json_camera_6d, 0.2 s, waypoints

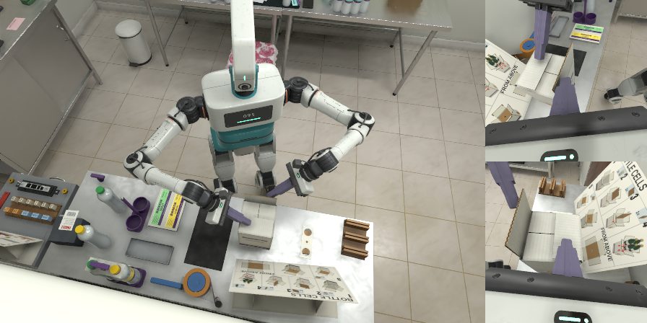R 16 229 1107, 70 49 52, -25 85 -46, 0. L 110 129 1124, -67 50 55, -25 -85 46, 0. Base. Camera 1315, -2 -48 -88
{"right": {"position": [0.016, 0.229, 1.107], "rotation": [0.665, -0.190, -0.722, -0.253, 0.852, -0.458], "gripper": 0.000}, "left": {"position": [0.110, 0.129, 1.124], "rotation": [-0.698, -0.172, -0.695, -0.254, -0.848, 0.464], "gripper": 0.000}, "base": [0.000, 0.000, 0.000]}

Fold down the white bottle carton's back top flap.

{"right": {"position": [0.016, 0.232, 1.107], "rotation": [0.667, -0.188, -0.721, -0.253, 0.853, -0.457], "gripper": 0.000}, "left": {"position": [0.105, 0.157, 1.117], "rotation": [-0.697, -0.171, -0.696, -0.259, -0.846, 0.467], "gripper": 0.000}, "base": [0.000, 0.000, 0.000]}
